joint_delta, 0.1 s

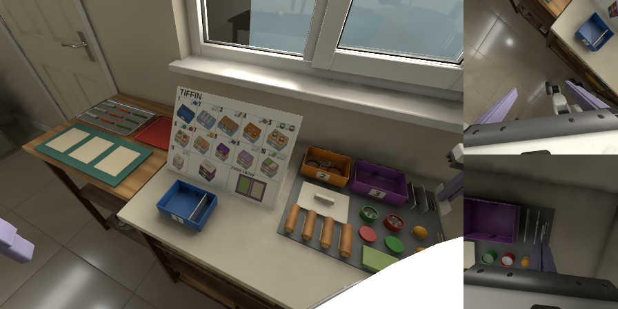R joints 104 107 -115 71 90 -77 15, 209 -730 85, 0 -1 -100, -76 -65 0, 2. L joints -29 130 41 121 -58 76 -129, 362 251 295, 0 0 -100, 0 -100 0, 128. Torso joints 392. Base. Head -24 44. Camera 145 -34 585, 66 -29 -70, -41 -91 0

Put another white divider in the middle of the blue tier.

R476551569644461453593498 L499501500499500499500500 B500500500 E501500
